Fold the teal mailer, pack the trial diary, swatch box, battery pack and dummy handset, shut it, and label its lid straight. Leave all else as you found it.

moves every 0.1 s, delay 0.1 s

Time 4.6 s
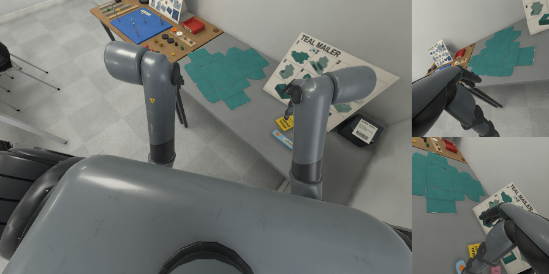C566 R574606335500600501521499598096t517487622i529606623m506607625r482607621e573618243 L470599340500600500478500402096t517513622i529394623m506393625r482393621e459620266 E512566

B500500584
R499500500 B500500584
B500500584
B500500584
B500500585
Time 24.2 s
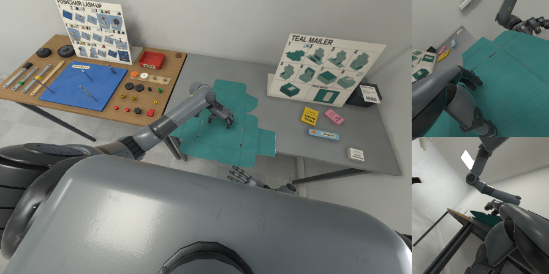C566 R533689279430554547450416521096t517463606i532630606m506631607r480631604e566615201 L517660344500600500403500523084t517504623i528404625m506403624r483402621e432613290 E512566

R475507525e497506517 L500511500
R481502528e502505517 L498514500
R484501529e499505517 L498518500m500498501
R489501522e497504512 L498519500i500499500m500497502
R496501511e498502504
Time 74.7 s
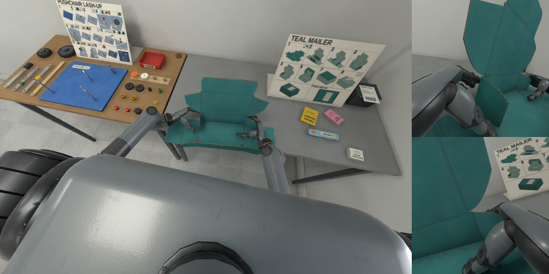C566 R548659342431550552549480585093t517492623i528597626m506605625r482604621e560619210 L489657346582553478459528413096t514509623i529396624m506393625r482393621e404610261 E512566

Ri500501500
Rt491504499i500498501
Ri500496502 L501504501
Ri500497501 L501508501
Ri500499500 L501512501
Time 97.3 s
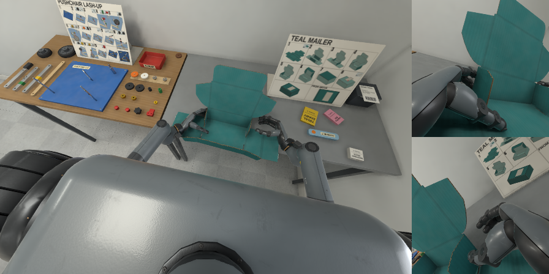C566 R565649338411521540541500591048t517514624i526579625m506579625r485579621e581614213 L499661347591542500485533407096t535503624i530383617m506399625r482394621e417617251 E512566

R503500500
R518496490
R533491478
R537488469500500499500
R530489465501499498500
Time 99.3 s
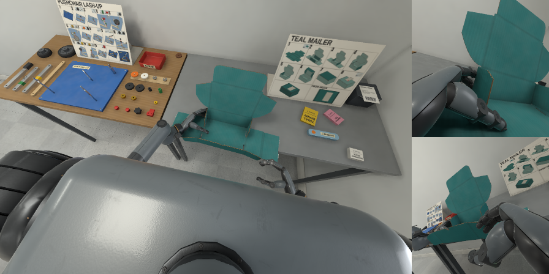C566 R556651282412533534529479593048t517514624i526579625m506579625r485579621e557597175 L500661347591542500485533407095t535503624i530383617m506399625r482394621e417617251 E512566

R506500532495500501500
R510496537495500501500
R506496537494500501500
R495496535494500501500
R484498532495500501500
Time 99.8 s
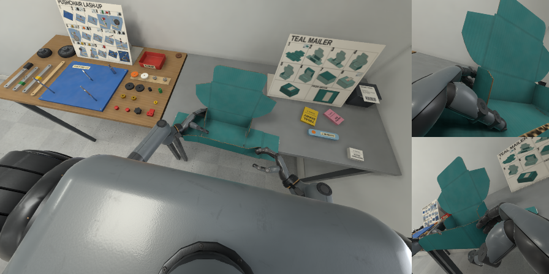C566 R556651297411534531528486595048t517514624i526579625m506578624r485579621e566603183 L499661347591542500485533407095t535503624i530383617m506399625r482394621e417617251 E512566

R474499525497501501500
R470500519i500502500
R480500510
R493501504i500501499
hold
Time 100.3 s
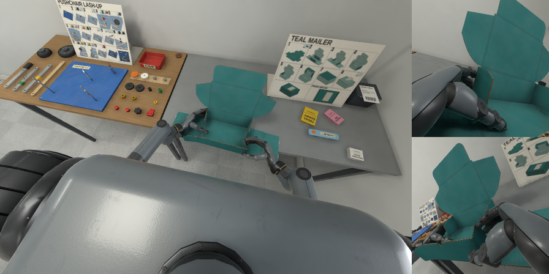C566 R545650308411534530529491595048t517514624i526579625m506579624r485579621e569607188 L500661346591542500485534407095t535503624i530383617m506399625r482394621e417617251 E512566

R500501501
hold
R499501502t500503500i500498500m500497500r500497500
R493501503t500508500i499492501m500492500r501491500
R486501504t500512500i499489501m500488500r501488500
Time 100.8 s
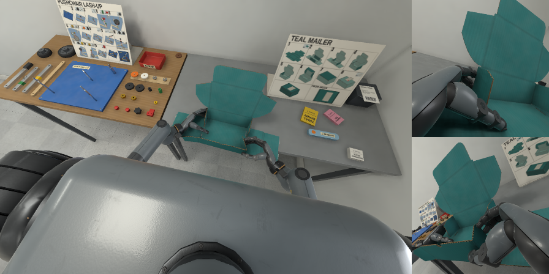C566 R544651309411534530529491595048t517515624i527579624m506579624r485578621e568607188 L500661347591542501485534407095t535503624i530383617m506399625r482394621e417617251 E512566

R484501502t500511500i499489500m500488500r501487500
R485501501t501504499i500497499m500500499r500497500
R486501500t502515496i500493498m500500499
R488501499t503526491i499487496m500497498
Rt503528489i499485495m500494497
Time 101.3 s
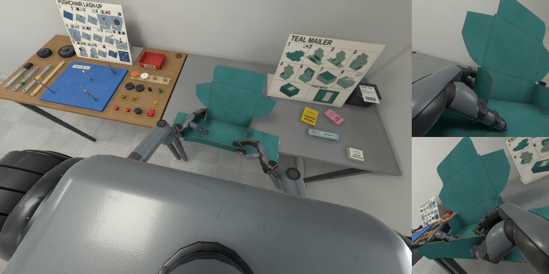C566 R537651309411534530529491595025t517527623i525568624m506569624r486566621e566607188 L500661347591542501485533407095t535503624i530383617m506399625r482394621e417617251 E512566

R498500501t503523491i499483494m500490497r500499500
Rt502516494i499484495m500492499r501494500
Rt502516494i499483495m500494500r501493500
Rt503519492i499482494m500494499r501493499
Rm500494499r500495499
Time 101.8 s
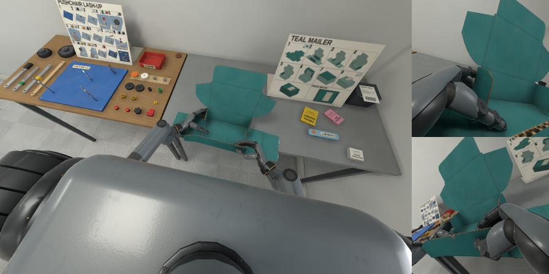C566 R535651308411534531529491595004t517540620i525561623m506559622r486562622e565607187 L499661347591542501485533407095t535503625i530383617m506399625r482394621e417617251 E512566

Rt502516494i499487496m500495499
Rt501512496i499490497m500497499r500498500
Rt501507498i500493498m500498499
Rt500502500i500496499m500499500
Rt500499501i500498499m500501500
Rt500497501i500499500
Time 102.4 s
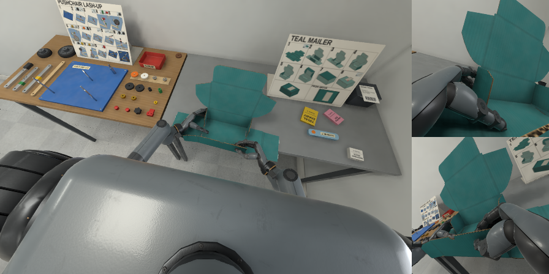C566 R535651308411534531529491595005t516537621i525560624m506558623r487557621e565607187 L499661347591542501485533407095t535503625i530383617m506399625r482394621e417617251 E512566

Rt500497501i500501500m500502501
Ri500499500m500501501r500498500
Ri500499500
Rr500499500
hold
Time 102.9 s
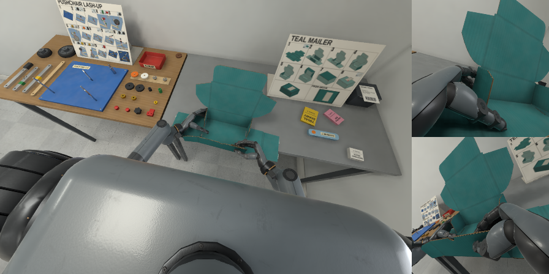C566 R535651308411534530529491595010t516533623i525560624m506560624r487556621e565607187 L500661347591542501485534407095t535503625i530383617m506399625r482394621e417617251 E512566

R503501503498500500500i500501500
R508501506496500501500i500501500
R513501507495500501500t500499500m500501500r500501500
R517501505t500499500i500501500m500502500r500502500
R520501502t500499500i500502500m500503500r500503500
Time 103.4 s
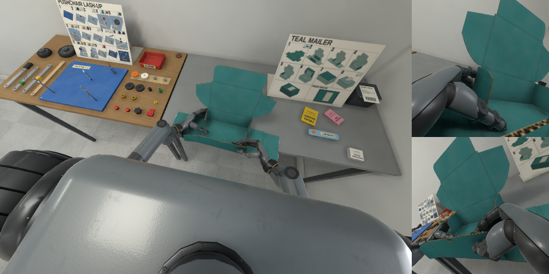C566 R538651309411535528529496596014t516530623i525561624m506560624r487556621e568607188 L500661346591542501485534407095t535503625i530383617m506399625r482394621e417617251 E512566

R524501498t500499499i500502500m500504500r500503500
R528500495501500500500t500494499i501508500m500509500r499511500
R531501492t500488499i501513500m500514500r499517500
R527501493501500500500t500485500i501513501m500513501r499513500
R515501497t500491501i501509501r499511500
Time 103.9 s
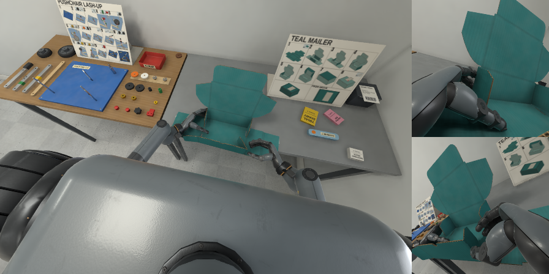C566 R552651306411535529529495596037t516520623i526572624m506573624r485571621e571606188 L500661347591542501485534407095t535503625i530383617m506399625r482394621e417617251 E512566

R504501500t500497500
hold
Rm500501500
hold
Rt500500501
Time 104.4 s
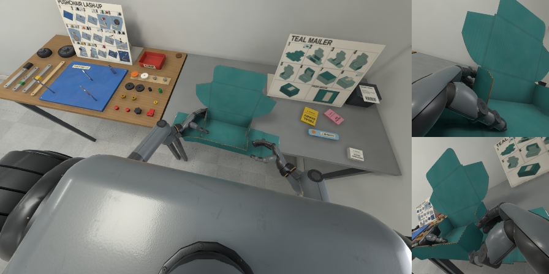C566 R554651306411535529529495595048t516514623i526579625m506579625r485579621e572605187 L500661347591542501485534407095t535503625i530383617m506399625r482394621e417617251 E512566

hold
R501500501t500499501i500502500m500501500r500502500
R515495495t500494500i501507500m500507500r499507500
R533489487t500488500i501512500m500512500r499512500
R543489483502497497500t500484500i501516500m500516500r499515500
R544493482505494494500t501483499i502516500m500517500r498517500
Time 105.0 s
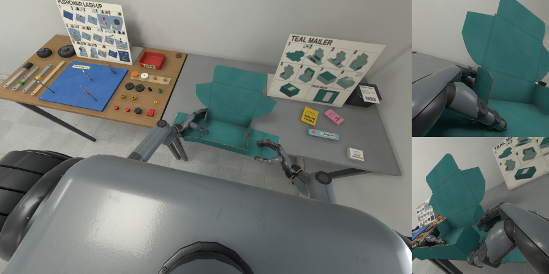C566 R561648303411535529529495595061t516508624i527586625m506586625r484586621e573603185 L500661346591542501485534407095t535503625i530383617m506399625r482394621e417617251 E512566

R537501485509489489500t501483497i502516497m500517499r498516499
R530510488514483484500t500483494i502515494m500517496r498517496
R525515490516481481500t500482492i502516491m500515493r499512495
R523516490516481480500t500483491i502514491m500514491r498518489
R522517489516481480500t500484490i502517488m500517488r498517487
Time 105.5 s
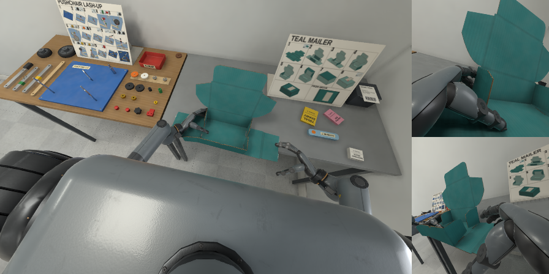C566 R579650294416551518503471596096t517480619i530612620m506613621r482612618e580604190 L500661346591542501485534407095t535503624i530383617m506399625r482394621e417617251 E512566

R522517489516481480500t500488491i502513490m500514490
R522517489516480479500m500509493r499507494
R522516489516481479500t500496496
R522516489516481480500
R522517488516481480500t500499498
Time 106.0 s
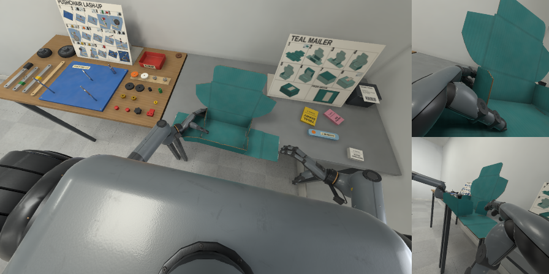C566 R591660286436576512457452576096t517464608i532629607m506631608r480630604e587605198 L500661346591542501485534407095t535503624i530383617m506399625r482394621e417617251 E512566

R521521489515481480500
R520528490515482481500
R513537495511487486500
R506545501505493492500
R497541509
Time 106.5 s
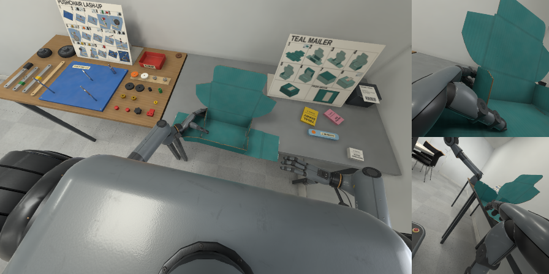C566 R602674281460590519421456543096t517463606i532630607m506631608r480630604e592605204 L500661347591542501485534407095t535503625i530383617m506399625r482394621e417617251 E512566

R489531516500500499500
R483518520
R480506522
R486501516
R494500508
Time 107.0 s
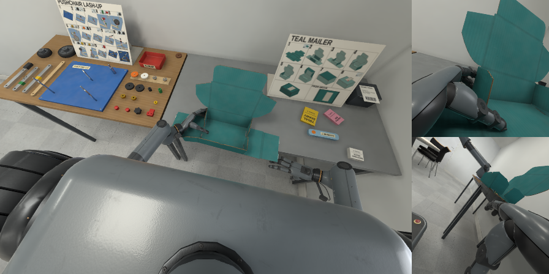C566 R596688289462591519419458541096t517463606i532630607m506631608r480630604e589610214 L500661346591542501485534407095t535503625i530383617m506399625r482394621e417617251 E512566

hold
hold
hold
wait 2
R500500500e503498498
hold
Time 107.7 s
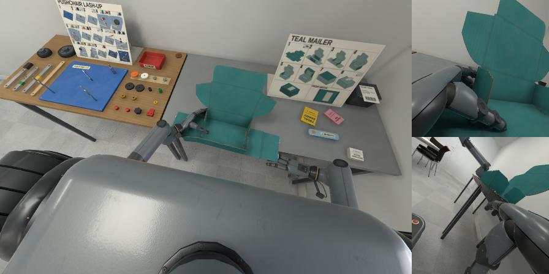C566 R595687290463591519419458541096t517463606i532630607m506631608r480630604e589610214 L500661346591542501485534407095t535503625i530383617m506399625r482394621e417617251 E512566

hold
hold
R500487503500499500500
R500474504499499499500
R501469505499499498500
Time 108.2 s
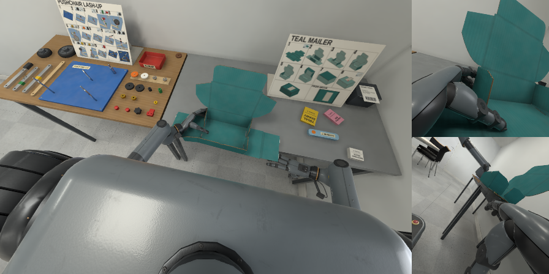C566 R594685290462591519419458541096t517463606i532630607m506631608r480630604e590609212 L499661346591542501485534407095t535503624i530383617m506399625r482394621e417617251 E512566

R501469506499499498500
R499470508499499499500
R497471511499499499500
R496472515499498498500
R494473517499498498500
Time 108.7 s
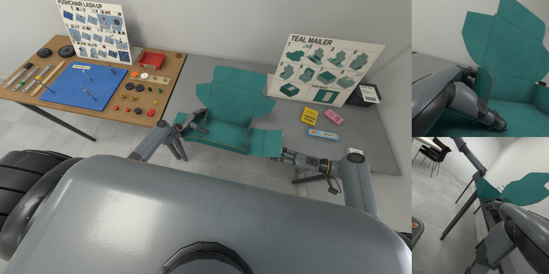C566 R594668293466592517417462540096t517463606i532630607m506631608r480630604e592606206 L499661347591542501485534407095t535503625i530383617m506399625r482394621e417617251 E512566

R493473518498498498500
R493476517498498498500
R496486511m500500499
R499496505
hold
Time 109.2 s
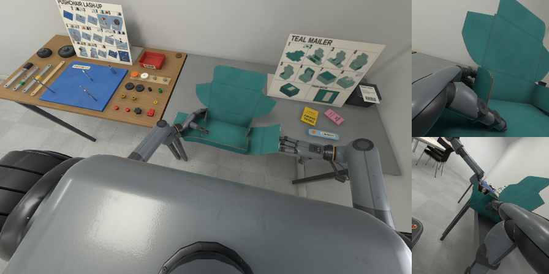C566 R591655301469594513414466538096t517463606i532630607m506630608r480630604e595604208 L500661346591542501485534407095t535503624i530383617m506399625r482394621e417617251 E512566

hold
hold
Rm500502499
R493496503500503500500t500505504i499494505m500496504r501495505
R480487505500507500500t500509508i499489509m500490509r501489509
R471481505500510499500t500512509i499488509m500489509r501488510
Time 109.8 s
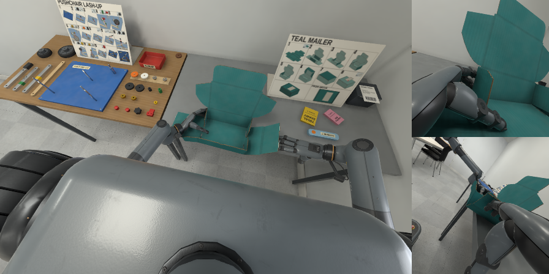C566 R589654301469594514415466540096t517466608i531626609m506628610r480628607e595604208 L499661346591542501485534407096t535503624i530383617m506399625r482394621e417617251 E512566

R467480505500511499500t500512508i499488509m500489509r501488509
R469481507500508500500t500510506i499489508m500489508r501488508
R476483510500501500500i499488507m500488506r501487506
R481484511500496500500i499492504m500494503r501493503
R482484512499495500500t500502501i500496502m500495502r500496501
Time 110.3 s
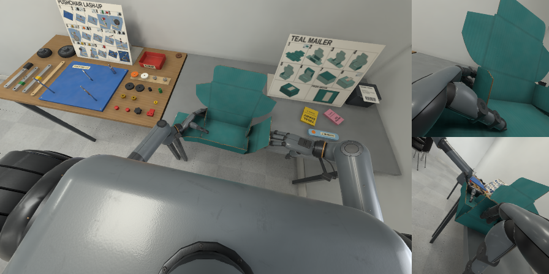C566 R574643305472594518420467550096t517481619i529607623m506608624r482607620e590605201 L500661347591542501485534407095t535503625i530383617m506399625r482394621e417617251 E512566

R482487511499495500500t500502500
R482490511500495501500t500504502m500498500
R482493511501495501500i500501500m500500499
R483495510501496501500t500509503i500497501m500499500
R483495510501496502500t500517504i500493502m500496501
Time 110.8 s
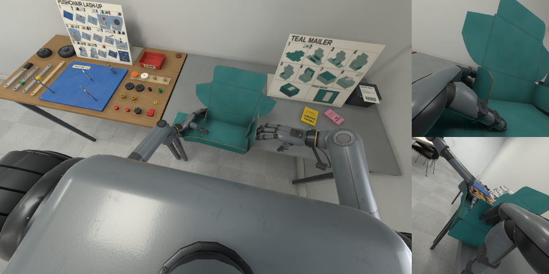C566 R564637310470594515416467542096t517486621i529603625m506605624r482606621e592606207 L500661347591542501485534407095t535503625i530383617m506399625r482394621e417617251 E512566

R483495510500495502500t500502500i500503499m500500501
R486497509500496502500t500496499i501507498m500501500
Ri501510497
Ri501508497
R500500501500500500500i501507498
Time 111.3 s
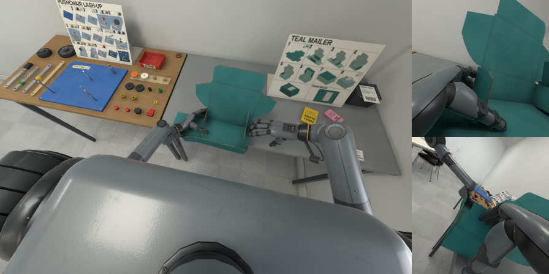C566 R557635313467593514414464537096t517489622i529603625m506605625r482606621e593607213 L499661346591542501485534407095t535503625i530383617m506399625r482394621e417617251 E512566

Ri501506498
R497502503500499501500t500510501i500496500m500495500r501494500
R493505506501498502500t500516501i499490501m500490500r501488500
R489506508501497503500t500515501i499488501m500489500r501488500
R488506508501496504500t500505500i499491499m500489500r501488500
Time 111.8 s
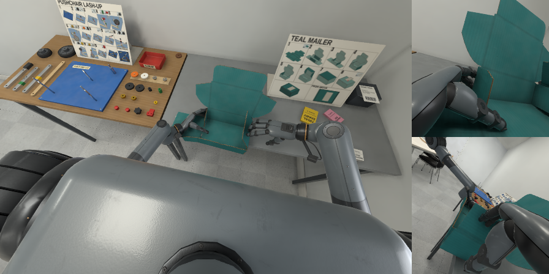C566 R555636314465592514414462535079t517501624i528597626m506597625r483596621e593608214 L499661347591542501485534407095t535503625i530383617m506399625r482394621e417617251 E512566

R487506508501496504500t500503500i499492499m500495500r500495500
R487506508501496504500i500496500m500495500r500496500
R488507507501497503500t500505500i500499500m500499500
R488506507501497502500t500511500i500498501m500498500
R489506506500498499500t499500500i500501500
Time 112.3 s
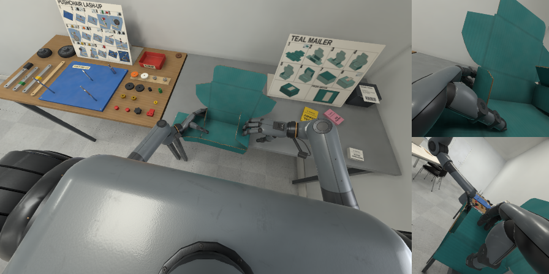C566 R548638317457589514415455528063t517508624i527587625m506588625r484588621e591611219 L499661347591542501485534407095t535503625i530383617m506399625r482394621e417617251 E512566

R490507505498499495500t500497500
R491507505498500492500
R492507505498500492500
R494506503498500494500
Ri500499500m500502500
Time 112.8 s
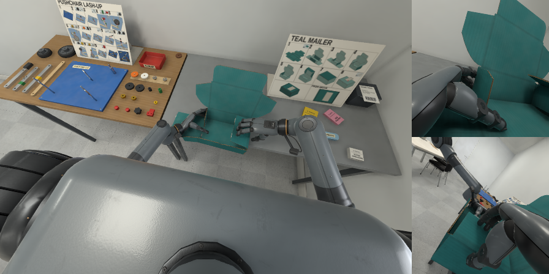C566 R543641319466593511411464527063t517507624i527587625m506586624r484588621e591611223 L500661347591542501485534407095t535503625i530383617m506399625r482394621e417617251 E512566

hold
hold
R499507503497500493500t500505500i500495500m500494501r501494500 L501511497t483494501i500506502m500503500
R499513503495500487500t500511500i499490500m500488501r501489500 L500512496t484480502i499512504m500507500
R501514503496500485500t500511500i499488500m500488500r501488500 L500512496t486467501i499519506m500510500
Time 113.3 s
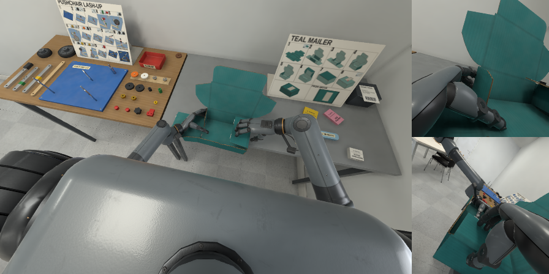C566 R542643319473596508408472528058t517510624i527584625m506585625r484584621e592611224 L499661346591542501485534407092t535501625i530384617m506401625r482393620e417617251 E512566

R502513502497500487500t500501500i500499500m500500499r500496500 L500511496t486466500i499518506m500510500
R502512501497500490500t501512498i500496499m500499498 Lt488477497i499515505m500509500r500504501
R503511501497500492500t502529493i499486497m500492498r500501500 L501510497i499515505m500510500r500505501
R503510501498500494500t501524495i499486498r500496500 Lt491485497i499516505
R502509501498500495500i499487498m500492500r501493500 Lt491489498i499515505r500505501
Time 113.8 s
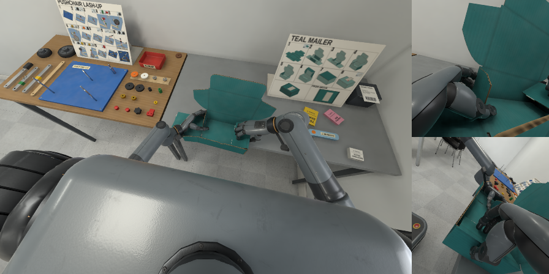C566 R544649319493600502405493529033t518525622i526573624m506575623r485577621e594610228 L499662345590543502485536408063t528477626i529391620m506403625r482394620e417617249 E512566

R499507501499500497500t501517496i499488498m500493500r501492500 Lt491496499i499512504m500508500
Rt501517495i499488497m500493499r501494500 L501510497t490505500i500508503m500506500
Rt501511498i500493499m500497500r500496500 L501510497t490511500i500504502m500504500
R497503502t501506500i500498500m500501501 Lt490516500i500502501m500502500
Rt500502501i500501501m500503501 Lt490519500i500501501m500501500
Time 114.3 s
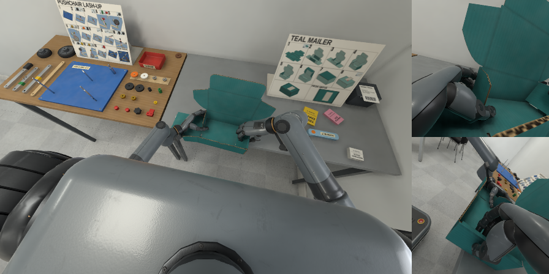C566 R545650318497600501404497529021t517529622i525566624m506567623r486567621e594609229 L499662346590543503486536408065t528477625i530389620m506403625r482395621e417617249 E512566

R498505502t500502500i500501500m500501500 Lt489522500i500501500
R499507503t500502498i500499499m500499499r500501500 Lt489523500i500499500m500500499
R500508504500500501500t500502498i500500499m500499499r500502500 Lt489524500
R501509504500500502500t500502499 Lt489524499
R502509504 Lt489524499m500500501
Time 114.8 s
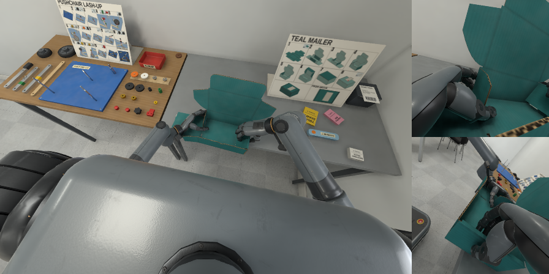C566 R545652319496600501404496529026t517525622i525567623m506568623r486568621e594610230 L499662346590543503486536408068t528479625i530387620m506402624r482396621e418617249 E512566

R503509504 L501511496t489524499
R502508504500500502500 Lt489524499
R502508503t500503499 L501511496
R502507503501500501500 Lt489525499
Rt500503500i500499501 Li500500499
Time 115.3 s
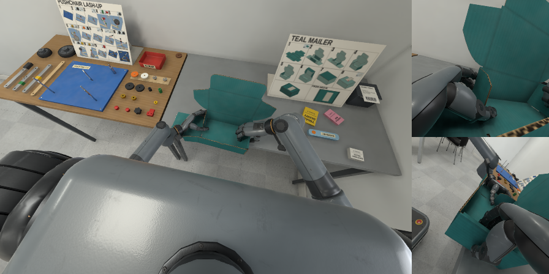C566 R546656320494600501405494529025t517526622i525568623m506569623r485569621e594610230 L499662346590543503486536408068t528479625i530387620m506402625r482396621e418617249 E512566

Rt500503500 Lt488524498
Rm500500501 Lt488519498i500501500
Ri500498500 Lt488511499i500505502m500503500
R501501501500500501500t501508499i500495499r500496500 Lt489500500i499511504m500507500
Rt502521495i499488497m500495499 Lt489502501i500509504m500506500
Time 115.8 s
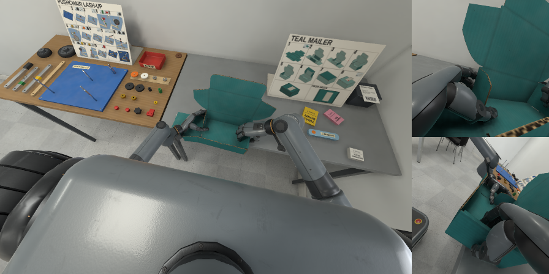C566 R546656321494600502405494529025t517527622i525568624m506569624r485569621e593610230 L499662345590543503486536408069t529481625i530388620m506402625r482396621e418617249 E512566

R501501501500500502500t503530489i499482494m500492497 Lt489504499i499509504m500507499r500505500
R501501501r500494498 Lt489508499i500507503m500506499r501507500
R500501501501500502500t503530488i499482494m500491498r500494498 Lt488511499i500506503m500505500
R500500501501500502500i498481494 Lt488513500i500504502m500503500
R500500501500500502500 L499511496t488514500
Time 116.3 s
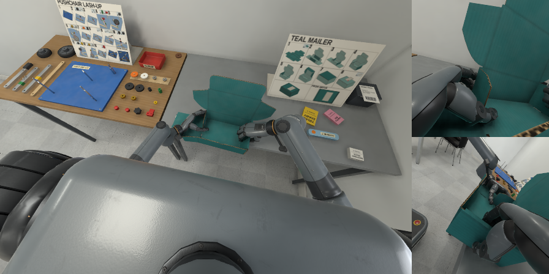C566 R547656320492600503405491529015t517532622i525564624m506565623r486565621e593610229 L499662346590543503486536408069t529482624i530389621m506404624r482398620e418617249 E512566

R499500502500500502500t504527488i499485495m500495498r500496499 Lt488515499i500504501m500502500
R498499502501500502500t504528487i499484494m500493498 Li500503501
R497498502501500503500t504526488r500498500 Lt488516499
R497498502i499486495m500495499 Lt488516500
R498498502501500502500t504527488i499485495m500494498r500498500 L500511496
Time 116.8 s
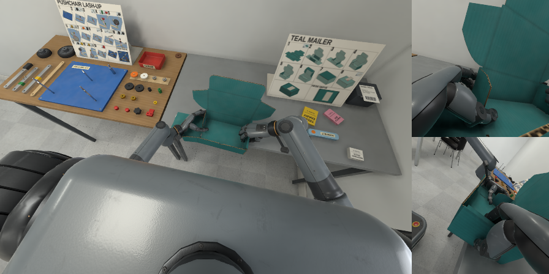C566 R548657320489599503405488529004t517538621i525558623m506559622r486560620e593610228 L499662346590543503486536408070t529483624i530389621m506404624r482399620e418617248 E512566

hold
Ri499485494r500498499 Li500502501
Rr500497499 Lt488517500m500501500
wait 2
R497500502500500498500t502514495i499492497m500497499r500499500 Lt488517499
R497501503499500495500t500501500i500499500m500500501r500501500
